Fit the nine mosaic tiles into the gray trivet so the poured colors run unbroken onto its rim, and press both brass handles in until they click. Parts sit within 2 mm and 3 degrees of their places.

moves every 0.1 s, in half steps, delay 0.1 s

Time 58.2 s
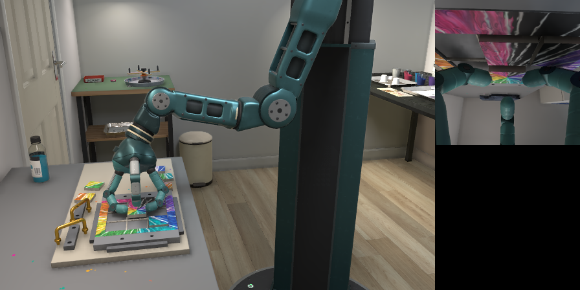C519 R458601441512574434593468480038t500469637i525514637m481511635e533557486

Ri495496498
Ri495496498
Ri495496498
R500502500i495495497
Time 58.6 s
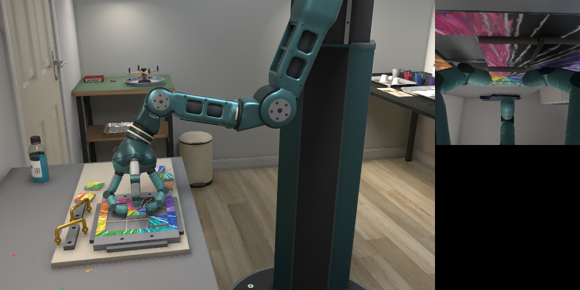C519 R458601441512575435593468480038t500469637i525514637m481511635e533557486

Rt500503498i497497498
R500504500t500501499i499499499
Rt500500501i501500500
R500502502t500499502i502501500m499501500
R500498502t500499502i503502500m498501500
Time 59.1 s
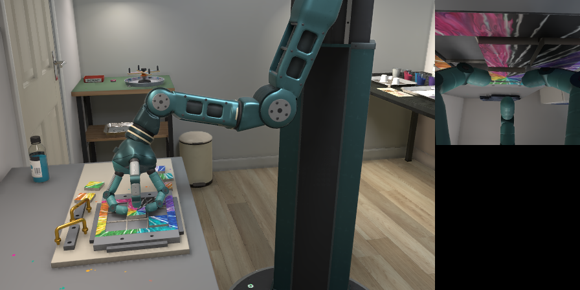C519 R458601441512575435592468480038t500469638i524514637m481511635e533557486

Rt500497504i504502500m497502500
Rt500499501
Ri504502501m498501500
Rt500502497
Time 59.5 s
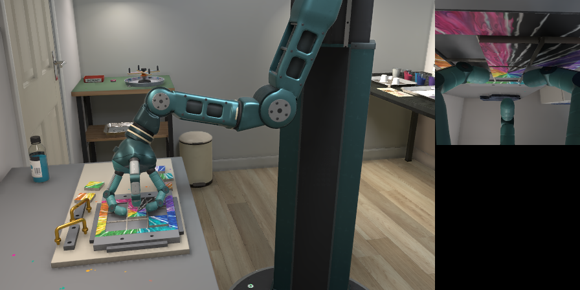C519 R458600441511575434593468480043t500467640i527515636m478513635e533557486

R500500500t500502498i504502501
R500490502
R498478504i504502501
R481472512498502500500i503502502m497501501
R462474525498506500500t500499500i500500501m494503503
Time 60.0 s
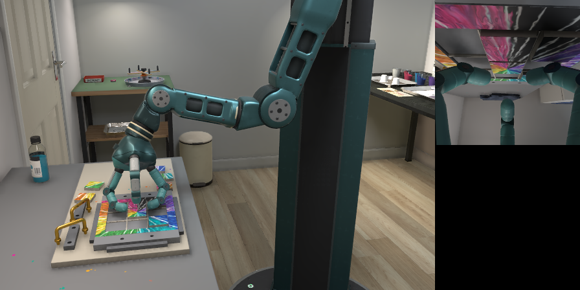C519 R458598441511575434593468480045t500469638i530517637m477513635e531556486

R436482541498512500500
R417490555498516498500t500498500
R409498563500516498500m498501501
R409504563500518500500
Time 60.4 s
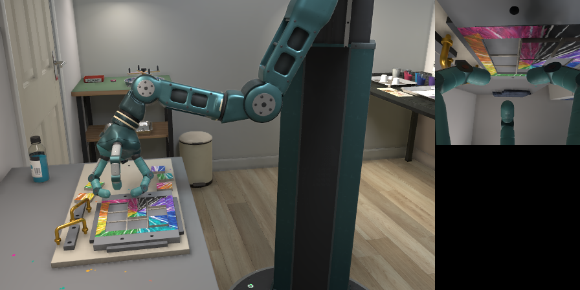C519 R443594451506573432590467472050t500467638i530517638m472516637e519551489

R413510557498518500500
R423514552500516500500
R445520538500510500500
R470526522500506500500
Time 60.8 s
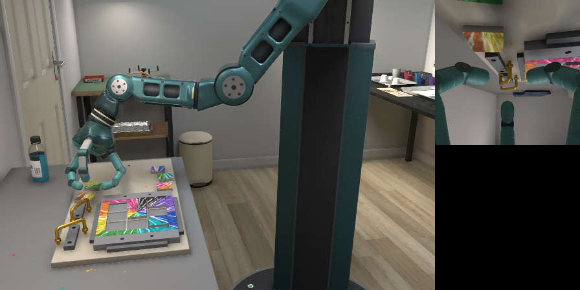C519 R425597463499573431586466462051t500467638i530517638m472516638e505541494

R489518509
R498506502
hold
hold
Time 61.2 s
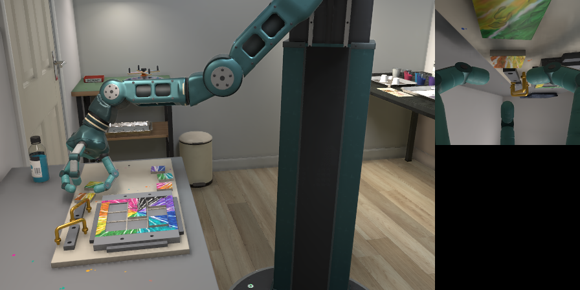C519 R422600465498573431585466461051t500467638i530517638m472516638e504540494

hold
R500508500
R500516500
R500518500
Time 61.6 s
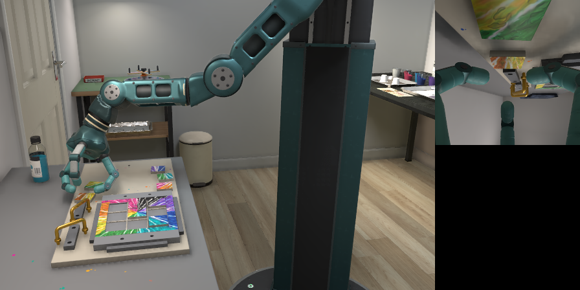C519 R422601465498573431585466461051t500467638i530517638m472516638e503540494

R500516500
R500512500
R498508500
hold
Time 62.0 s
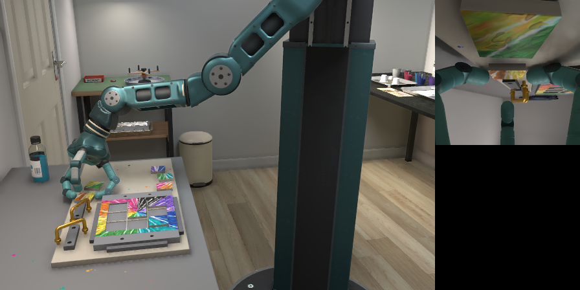C519 R422604465498573431585466461050t500467638i530517638m472516638e502539494

R500504500502500500500i499499500
hold
hold
R500504500500500502500t500502499i496498499m502499499
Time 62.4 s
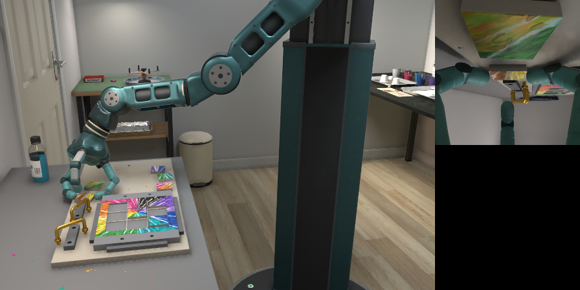C519 R422604465498573432585466460050t500467638i530517638m472516638e502539494

R500504500500500504500t500504499i495497499m504498499
hold
Rt500503499i496498499
R498506498500500502500i497498499m504498499
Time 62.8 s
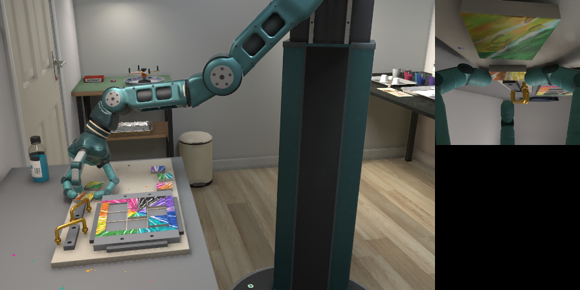C519 R422604465497573432585467460043t500470637i527515637m475515637e503539494

Ri499499499
R500504500i495497499m504497499
Rt500503498i492496497m506497498
Ri492495497
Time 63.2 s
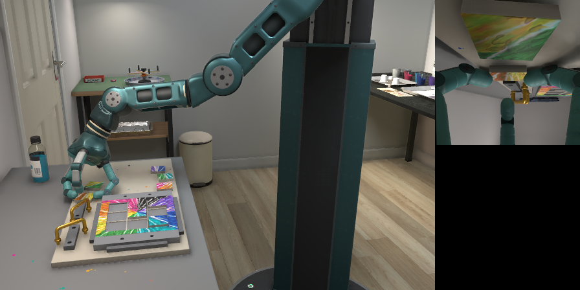C519 R422604465496573432585467460039t500470637i526515637m479512636e503539494

Rm504498498
R498494498t500504498
R500482498
R505468492498508498500t500504498i494497498
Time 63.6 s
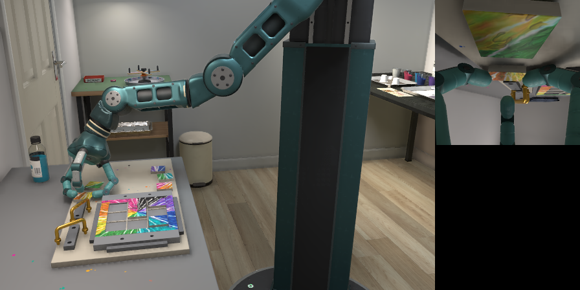C519 R422603465496573432586467460036t500469637i525514637m483510634e504540494

R513460487498518494500t500503498i496497499m499501501
R524460478501530490500
R531466468501540488500i496497498
R531476466503548488500t500504498
